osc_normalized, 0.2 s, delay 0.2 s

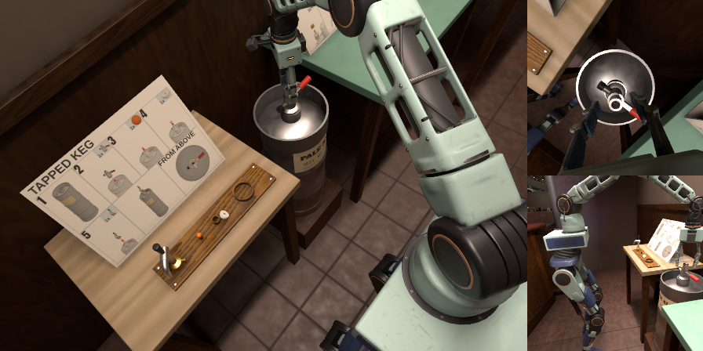R 604 -270 117, 0 0 -100, 83 -56 0, 66. Base. Camera 103 259 894, 41 -30 -86, -74 -66 -12

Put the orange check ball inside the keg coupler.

[-0.097, 0.257, 0.047, 0.006, -0.006, -0.067, 0.51, 0.000, 0.000, 0.000]
